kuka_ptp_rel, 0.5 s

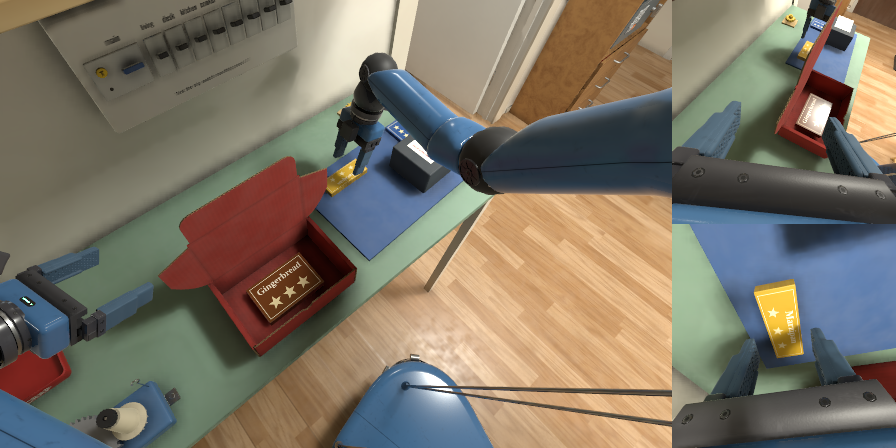R joints 25 30 54 17 -89 -104, 572 -374 70, 6 30 -95, -98 21 0, 60. L joints 12 28 81 58 -105 103, 608 138 284, 10 -81 -57, -99 -12 0, 94. Torso joints 831. Base. Camera 250 114 770, 30 -41 -86, -80 -60 1

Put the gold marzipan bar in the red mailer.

R: PTP_REL {A1 -1.51, A2 2.90, A3 -12.51, A4 0.44, A5 9.59, A6 -1.46}
L: PTP_REL {A1 -0.02, A2 0.06, A3 -0.13, A4 -0.02, A5 0.04, A6 -0.04}
